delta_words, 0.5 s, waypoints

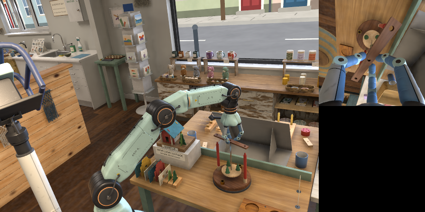R 248 735 1093, -2 100 -3, 75 4 67, 24, tips 0 -24 147, 13 11 146, -17 10 146. Base. Camera 987, -6 42 91, 99 14 0

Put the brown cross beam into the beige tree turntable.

R down 13 tipaway 0 close 15t500505498i499496498m502498498 B500500500
